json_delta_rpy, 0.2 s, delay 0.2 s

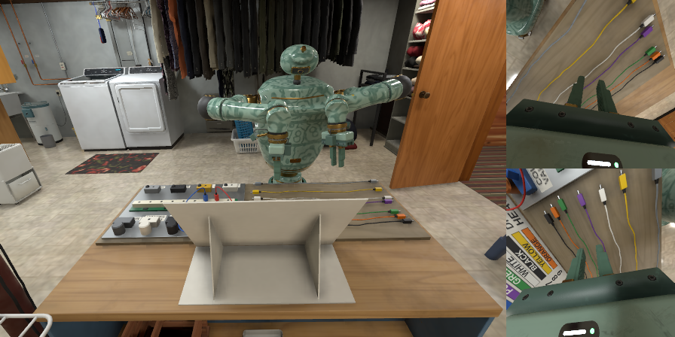R 559 -181 151, 7 -1 -100, -96 28 -7, 21. L 501 64 150, 18 6 -98, 87 45 19, 24. Base. Camera 1292 -334 537, -90 8 -43, 11 99 -3

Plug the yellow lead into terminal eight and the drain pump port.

{"right": {"position": {"x": -29.5, "y": -14.4, "z": -13.2}, "rotation": {"roll": -13.8, "pitch": 3.5, "yaw": 1.4}, "grip": 0.23}, "left": {"position": {"x": 0.7, "y": 46.6, "z": -12.4}, "rotation": {"roll": 13.3, "pitch": 5.5, "yaw": -6.1}}}
